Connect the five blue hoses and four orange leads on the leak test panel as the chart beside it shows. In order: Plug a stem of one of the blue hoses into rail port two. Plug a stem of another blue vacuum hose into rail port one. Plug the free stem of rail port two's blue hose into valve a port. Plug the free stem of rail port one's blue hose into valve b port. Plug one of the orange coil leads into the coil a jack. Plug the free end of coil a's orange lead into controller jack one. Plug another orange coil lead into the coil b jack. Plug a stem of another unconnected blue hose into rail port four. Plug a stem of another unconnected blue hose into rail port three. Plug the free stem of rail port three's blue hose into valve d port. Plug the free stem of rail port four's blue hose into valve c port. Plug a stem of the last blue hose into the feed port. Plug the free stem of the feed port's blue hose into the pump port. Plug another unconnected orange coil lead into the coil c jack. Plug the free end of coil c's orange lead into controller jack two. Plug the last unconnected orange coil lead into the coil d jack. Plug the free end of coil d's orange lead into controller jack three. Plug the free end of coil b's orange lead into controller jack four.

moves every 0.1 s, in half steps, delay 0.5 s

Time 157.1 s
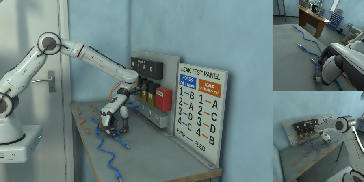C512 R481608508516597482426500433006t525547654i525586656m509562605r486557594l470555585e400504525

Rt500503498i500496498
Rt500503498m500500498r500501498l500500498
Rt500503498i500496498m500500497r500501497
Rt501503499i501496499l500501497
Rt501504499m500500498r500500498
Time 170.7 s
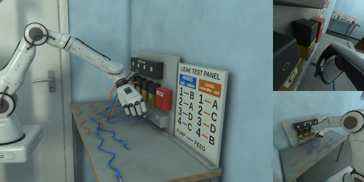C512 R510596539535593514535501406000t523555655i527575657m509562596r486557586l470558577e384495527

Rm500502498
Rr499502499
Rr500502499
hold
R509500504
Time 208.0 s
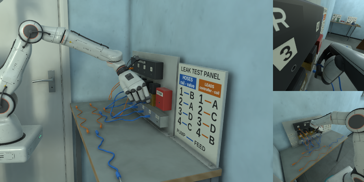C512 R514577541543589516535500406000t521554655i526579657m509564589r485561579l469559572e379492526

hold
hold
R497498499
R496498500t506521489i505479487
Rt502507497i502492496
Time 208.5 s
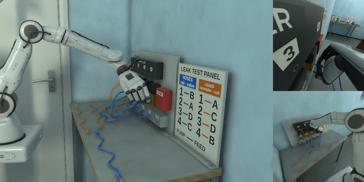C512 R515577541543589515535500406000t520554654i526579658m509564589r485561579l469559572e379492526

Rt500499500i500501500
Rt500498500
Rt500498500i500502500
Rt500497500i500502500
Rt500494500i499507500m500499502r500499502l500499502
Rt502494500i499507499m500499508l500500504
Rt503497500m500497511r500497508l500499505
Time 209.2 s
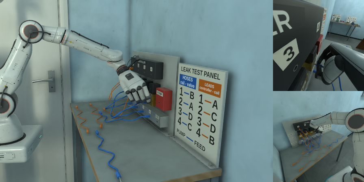C512 R514577541543589516535500406000t520553655i526580658m509564589r485561579l469559572e379492526

Ri500500499m500499510r500498505l502497508
R496498498m500500507r501496506
R484498493499500505500t501500500m500500503r500498505
R475498489496500509500m500500503l500500503
R471498486496498509500r500500503
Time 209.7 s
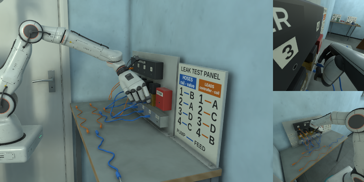C512 R514577541543589516535500406008t522546654i525588657m509562597r486559583l468559576e379492526

R472498488496498509500r500501502
R482496492r500501502l501500501
R494498497499500503500r500501502
hold
hold
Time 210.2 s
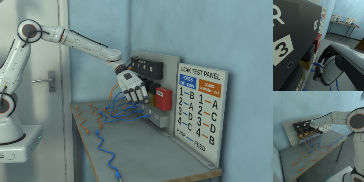C512 R510577539538591514536500407007t524546654i525587657m509561605r486556591l469556584e377491525

hold
hold
Rt500502500i500497500
Rt500505500i500495500
Ri500495500
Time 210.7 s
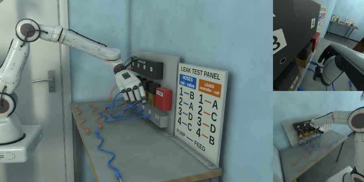C512 R508577539535593513536500407007t524546654i525587657m509561605r486557594l470556585e376491524

Ri501495500
Rt501503500i501495500
Ri501495500
Rt500503500i500495500
Rt500504500i500499500
Rt500505499i500500499
Rt501501499
Rt501504497i501494497m500500499r500500499l500500499
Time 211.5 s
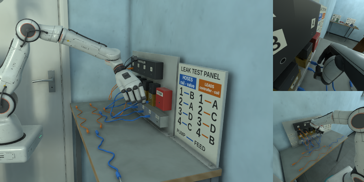C512 R508577539536593513536500407000t524552655i526580657m509561605r486557594l470556585e376491524

Rm500500498r500501497l500500498
Rt501504498m500500497l500500497
Rm500500497r500501497
hold
R503498501l501500499
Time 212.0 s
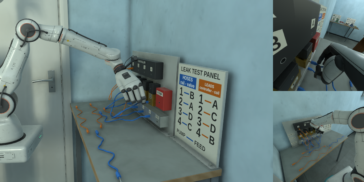C512 R508577539536593513536499407000t524553655i526579657m509562605r486557594l470556585e376491524

R505498501
R508498502
R511496503
R512498505
R515498505
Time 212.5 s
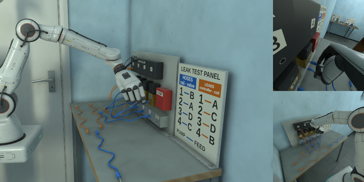C512 R508577539535593513536500407000t524553655i526578657m509562601r486558590l470556582e376491525

R516498507
R518498508502500496500
R515500505502500496500
R512498505501498495500
hold
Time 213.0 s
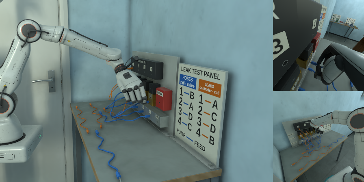C512 R509577539536593513535500406000t523552655i526577656m509562601r486558590l470556581e378491525

hold
hold
R503496501
R496498498
R495498499
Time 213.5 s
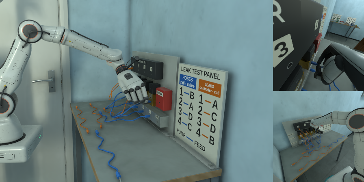C512 R511577540539591515535500407000t523552655i526577656m509561601r486558590l470556581e378492525

R497498499
hold
hold
R497498499
R496498498
hold
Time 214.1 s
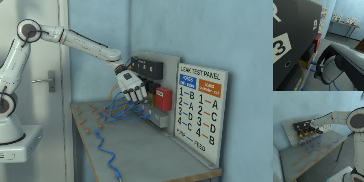C512 R511577540539591515536500407000t524552655i526577656m509561601r486558590l470556581e377491525

hold
hold
R499498498
Rt501501498i500500499m500500501r499500501l500500501
Rt501495499i499507500m500500503r499499503l500500502
Rt501492500i498512500r500500503l500500503
Rt500492501i498511501m499500503r500500503
Rr500500502
Rt500498500
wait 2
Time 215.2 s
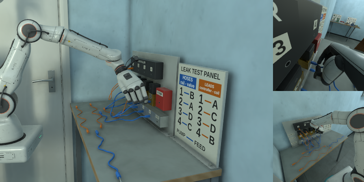C512 R511577540538591515536500407003t525548654i526584656m509561604r486557592l470556583e377491525

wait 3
R485480495
R471462489
R450448480
R433450479501498502500t500499500i500502500
R417456492499488503500
R408470513499476505500t500499500
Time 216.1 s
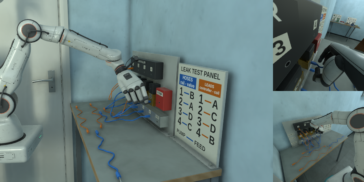C512 R511577539538591515536500407011t524543655i525590657m508561605r486557594l470556584e376491524

R408482532499468505500
R407490544497464506500
R410496549497460506500
R415498553497458506500
R416502555497458506500
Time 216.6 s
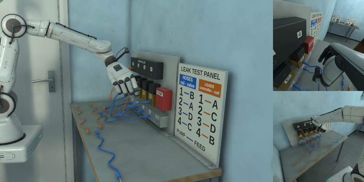C512 R494565537537591517542500409013t524542655i525591657m508561605r486557594l470556584e356485517

R417510556495456507500
R417520556495456507500
R419528555497454506500
R422538553497454506500
R427546550496456505500
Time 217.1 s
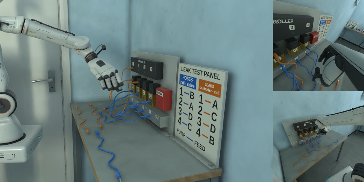C512 R469563550526593524571499429013t524542655i525592657m508561605r486557594l470556584e334485507

R434560549496456505500
R444570548496458505500
R468580548498462504500
R493582548499468503500
R520572539499480503500
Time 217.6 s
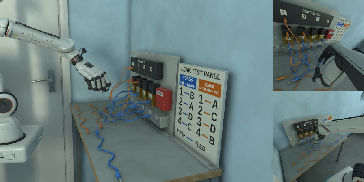C512 R446571565511596526593499464013t524542655i525592657m508561605r486557594l470556584e324488497

R539552528
R540536518502498499500
R529522511
R515508503
hold
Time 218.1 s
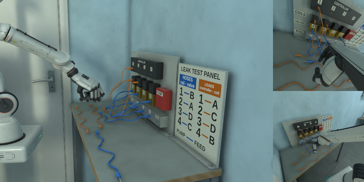C512 R437591578501597524600500497013t524542655i525592657m508561605r486557594l470556584e332486502

hold
hold
hold
hold
R500500500
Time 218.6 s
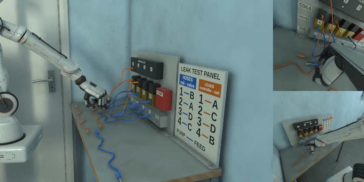C512 R445598582500597524600500499013t524542655i525592657m508561605r486557594l470556584e340484509

R502500499
hold
hold
hold
R506514506500496500500t500502499i500498499
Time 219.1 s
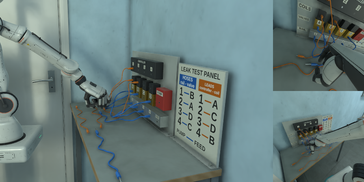C512 R445598582500597524600500498013t524542655i525592657m508561605r486557594l470556584e340484509

R512528514500492500500t500505499i500495498m500500497r500500497l500500498
R515536514501492502500t500502499i500498499m500501500r500500499l501500500
R511534512502494499500t501505498i501495498m500501497r500500497l501500498
R506528506502496499500t500498501i500501501m500500502r500500502l500500501
R501516502m500500502
R499506498i499503502r500500502
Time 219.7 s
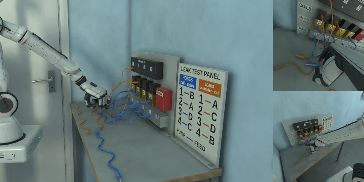C512 R446600583500597524600500500012t524543654i525591656m508561605r486557594l470556584e344484512

R499502498
hold
Rt499502501i500497500
Rt500505501i501494500
Ri501494499
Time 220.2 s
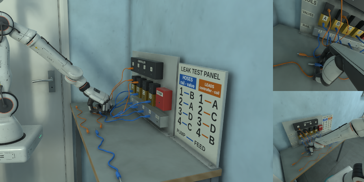C512 R448608586499597524600500505010t525544654i525590657m509561605r486557594l469556584e349484516

Ri501494499
Ri500494500
Rt499502500i500495500
Rt499503500i500495500
Rt500503498i501495497r500500499l501500500
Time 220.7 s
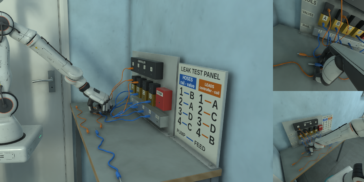C512 R448607586499597525600500504005t525548655i525586657m509562605r486557594l469556584e349484516

Rt500504498i501494497m500500498r500500498l501500498
Rt500505498i501494497m500500497r500500496l501500497
Rt500503499i501496499m500500497
Rm500500498
Rt500505498i501496498m500500498r500501499l500500499
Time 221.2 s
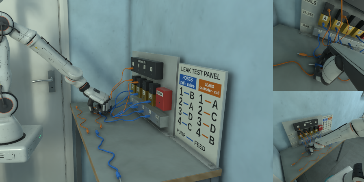C512 R448607586499597525600500505000t525550655i526580657m509561605r486557594l469556584e349484516

R499498498i500495498r500501498
R499492498t500506498
R495482496t500507497i501494497m500500499l500501499
R481470490t500507497i501493497
R462460485t500508497i501492496m500501499r500500499
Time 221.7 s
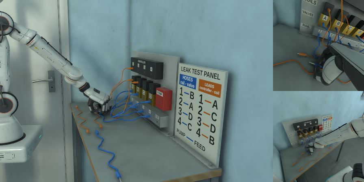C512 R448608586499597525600500504000t525551654i527578656m509562601r486557590l470556581e349484516

R448446477500504500500
R445436472500510500500t501509496i502491495m500500499l501500499
R465422471501518502500
R488410475501526502500t501510496i502489495m500500499r500501499
R508406477501532502500
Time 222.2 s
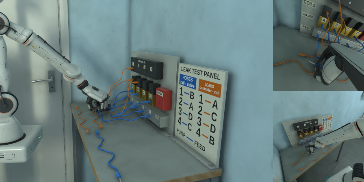C512 R444602584499597525600500504000t525552654i526578656m509562599r486558588l469557580e342484510

R519404480501536502500t501511495i502488494m500500499r499501499l500500499
R527408482501536502500
R534410483502538499500t502513494i503487492m500500499r500500499
R545414479502542499500
R552428475502546499500
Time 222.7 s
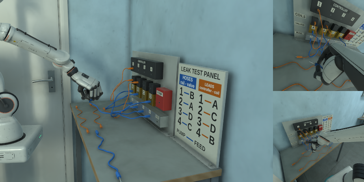C512 R437580577505596526599499484000t525552654i526578657m509562598r486559587l470557579e326488496

R565446468502550499500t501514493i502485491m500500499r500500499l501501499
R576466464501550497500
R584494461501548497500t501515492i502484490m500500498r499501498
R583516460501544497500
R583532460500542496500t502516492i503483489l500500499
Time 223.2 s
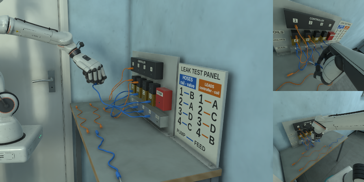C512 R448557571515595526586500449000t525552654i527578657m509562597r486559586l469557578e330486499

R582540462500540496500
R582546470500536496500t503517491m500501499r500500499
R580548475500532496500t502518491i504482488l501500499
R579554489500526496500
R574556504500520496500t502519490i504481487m500500499r500501499
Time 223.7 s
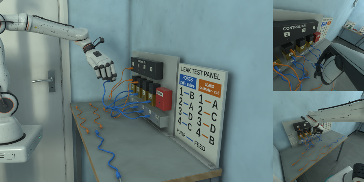C512 R470556561526595519557501418000t524552654i526578657m509562595r485559584l469558577e347484514

R559554510500514496500
R540546509t502520489i504480486m500500499r500501499l500500499
R522532506501502497500t502522488i503478486
R511520503
R504508500
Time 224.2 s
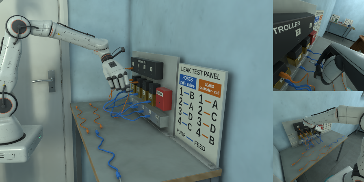C512 R490568556532594512535500406000t525552654i526578657m509563594r486559584l469558576e364487524

Rt502524487i503477485m500500499r500500499l501501499
hold
Rt503525486i504476484m500500499r500501498
Ri504475483m500500499
Rt503526485
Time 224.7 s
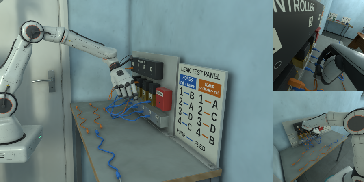C512 R498578558533594510530500405000t526553655i528577657m509563593r486560583l469558575e377492531

Ri506474482m500501499l500500499
Rt503527484i505473482
R496496498
Rt504528483i506472480m500500499r499500499
hold
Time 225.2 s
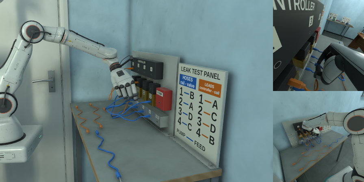C512 R498578558533594510530500405000t525553655i527578658m509563591r486561581l469559574e376492531

hold
R503500501500494500500
R505502501500488500500
R507500501500490500500
R507498501
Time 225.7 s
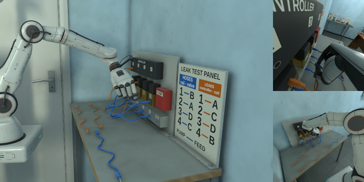C512 R498578558534594510530500405000t525553655i526577658m509564590r485561580l469559573e376492531

R508498502
R508498502
R507498501
R505498501
hold
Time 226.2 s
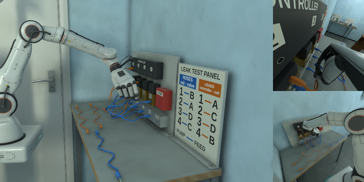C512 R500578559533594512536500407000t525553655i526577658m509564590r485560580l469559573e376492531

R499498498
hold
hold
R499498498
R502496499
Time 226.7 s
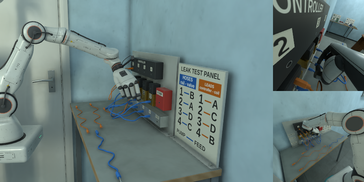C512 R502579560533594512536500407000t525553655i526577658m509564590r485560580l469559573e378493532

R504492502501500497500
R504492502
R505492501501500495500
R507494501503500494500
R511494503503498494500
R514494504503498494500
R514492504501500495500
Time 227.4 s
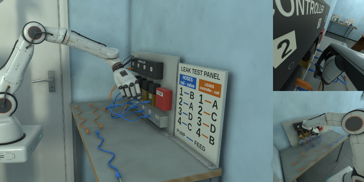C512 R503578560534593512536500407000t525553655i526577658m509564590r485560580l469559573e378493532

R514492504501500495500
R515492505502498492500
R516492504502498492500
R517492506502500492500t507529483m500500499r500501499l500501499
R518492508503500494500
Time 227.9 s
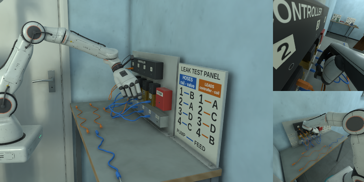C512 R504578561537592514536500407000t523553655i526577658m509564590r485560580l469559573e378493532

R517492506503498494500
R499500498498500501500
hold
hold
hold
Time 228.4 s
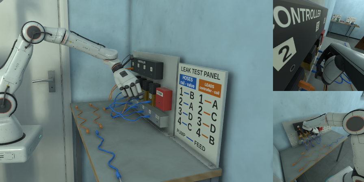C512 R506577561541590515535500406000t520553655i526578658m509564589r485561580l468559572e378493532

hold
hold
R499498498502498499500
R502496499502498496500
R503492501
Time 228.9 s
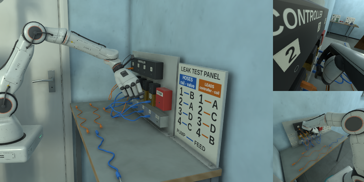C512 R506577562541590514535499406000t521553655i526578658m509564589r486561579l468560572e378493532

R505488501502498496500
R508486502501498495500
R511486503502498492500
R515488505
R517488506501498495500
R499500498500500500500
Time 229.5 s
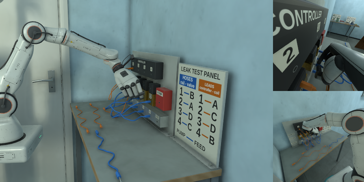C512 R506577562541590515535500406000t521553655i526578658m509564589r486561579l468560572e378493532

hold
Ri507471479
hold
hold
hold
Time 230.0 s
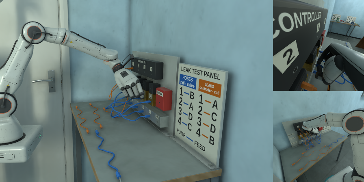C512 R507577562543589516535500406000t520553655i526578659m509564589r486561579l468560572e378493532

R499498498
R497496499t506523488i505477485
Rt502508497i502492496
Rt500499500i500501500
Rt500498500
Rt500498500i499502500
Rt500497500i500502500
Rt501494500i499507499m500499503r500499502l500499502
Rt502492500i499510498m500499508r500500505l502496504
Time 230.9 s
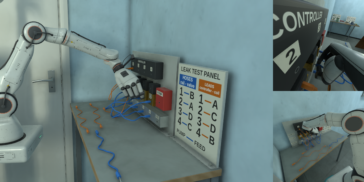C512 R507577562542589515535500406000t520553655i526578659m509564589r486561579l468560572e378493532

Rt503496499i499507498m500497510r500498505l502497508
Rt503500499i500502499m499499510r500497509l501499505
R495496496t502502500i500498500m499500508l500500503
R477496488498500508500m500500503r500501505l500500502
R461496483495498515500m500501503r500500503l501500502
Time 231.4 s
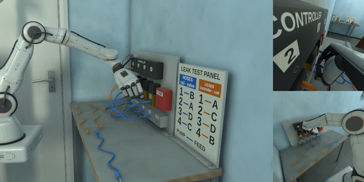C512 R507577562543589516535500406005t521547655i525584658m509563591r486560581l468559573e378493532

R468496488495498512500r500500503l501500502
Rl501500502
Rr500499501l500500502
Rm500500501r500499501l500500502
hold
